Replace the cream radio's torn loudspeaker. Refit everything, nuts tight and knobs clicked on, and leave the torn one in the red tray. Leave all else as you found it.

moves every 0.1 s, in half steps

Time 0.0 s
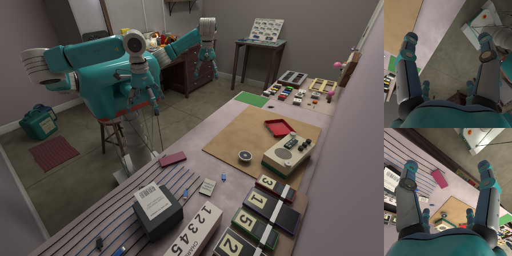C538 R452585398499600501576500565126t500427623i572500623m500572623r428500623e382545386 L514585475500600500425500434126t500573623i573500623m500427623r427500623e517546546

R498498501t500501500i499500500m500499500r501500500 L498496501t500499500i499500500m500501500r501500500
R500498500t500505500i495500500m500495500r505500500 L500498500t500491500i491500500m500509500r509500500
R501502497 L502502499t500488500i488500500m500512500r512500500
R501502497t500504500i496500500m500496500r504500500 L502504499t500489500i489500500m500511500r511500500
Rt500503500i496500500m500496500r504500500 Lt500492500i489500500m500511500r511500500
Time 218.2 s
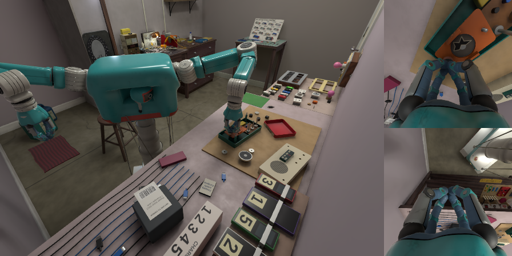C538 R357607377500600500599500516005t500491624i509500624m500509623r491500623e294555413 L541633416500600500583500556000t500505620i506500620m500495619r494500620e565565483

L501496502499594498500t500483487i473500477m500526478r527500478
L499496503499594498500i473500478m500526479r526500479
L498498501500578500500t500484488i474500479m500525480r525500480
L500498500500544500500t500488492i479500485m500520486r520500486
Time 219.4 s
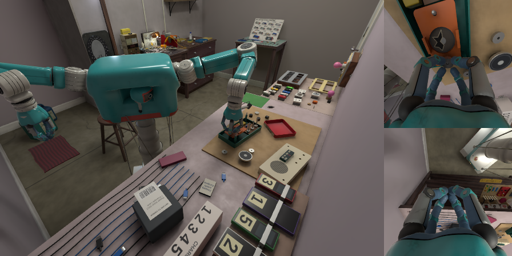C538 R357607377500600500599500516005t500491624i509500624m500509623r491500623e294555413 L541633416500600500594500466023t500519623i518500623m500483623r482500623e565566483

L501502502500542500500e499494498
L500504500499540498500t500501500
L500504500499538498500i501500500m500499500r499500500
L499506503500532500500
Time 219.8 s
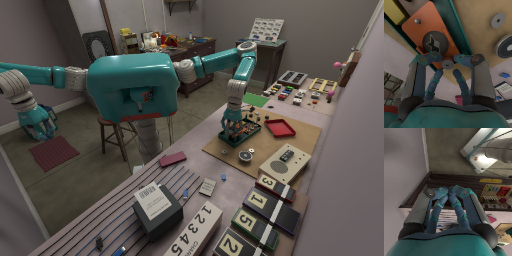C538 R357607377500600500599500516005t500491624i509500624m500509623r491500623e294555413 L541634416500600500580500440034t500524623i524500623m500477623r476500623e565565483

L500506500500518500500r501500500
L500504500i499500500
L499502503
L499500503
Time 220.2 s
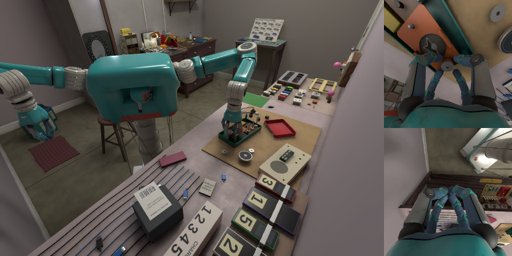C538 R357607377500600500599500516005t500491624i509500624m500509623r491500623e294555413 L541635416500600500574500433033t500524623i523500623m500477623r477500623e565565483

hold
hold
Lt500494500i495500500m500505500r505500500
Lt500490500
Lt500495500i495500500m500505500r506500500
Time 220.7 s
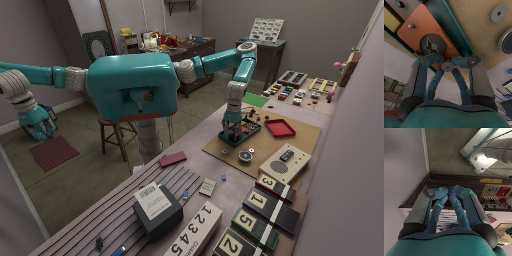C538 R357607377500600500599500516005t500491624i509500624m500509623r491500623e294555413 L541635416500600500575500434024t500518623i519500623m500480623r481500623e565565482

Lt500496500i495500500m500505500r506500500
Lt500501500i495500500m500505500
Lt500497499i496500498m500504498r505500498
Lt500489495i485500492m500514493r515500492
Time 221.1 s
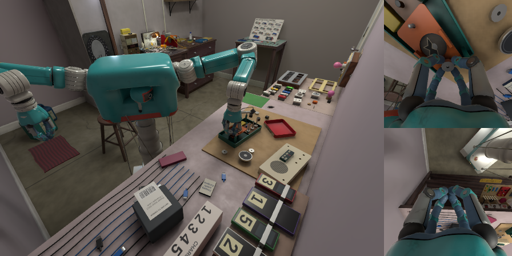C538 R357607377500600500599500516005t500491624i509500624m500509623r491500623e294555413 L541635416500600500575500434021t500517623i518500624m500483623r483500624e565565482

Lt500482490i475500484m500523485r525500484
L501496502500498500500t500480488i472500482m500527483r528500481
L501496502500492500500
L500496500500474500500t500482489i474500483m500525484
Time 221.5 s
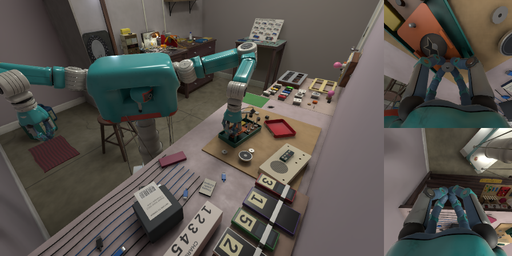C538 R357607377500600500599500516005t500491624i509500624m500509623r491500623e294555413 L541636416500600500578500437017t500515622i516500622m500484622r485500623e565565483

L500496500500440500500
L498494501500412500500
L498494501500402500500
L498496501500414500500
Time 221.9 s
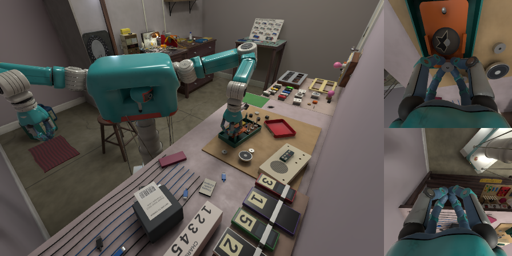C538 R357607377500600500599500516005t500491624i509500624m500509623r491500623e294555413 L541636416500600500600500495017t500515622i516500622m500484622r485500623e565566482

L500496500500448500500
L500496500500478500500
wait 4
L499494503
hold
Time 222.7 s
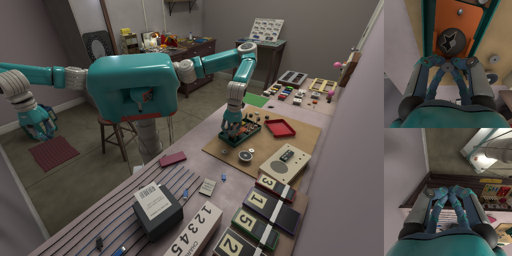C538 R357607377500600500599500516005t500491624i509500624m500509623r491500623e294555413 L541635416500600500599500511017t500515622i516500622m500484622r485500623e565566482

hold
L498488501
L498484501
L500484500
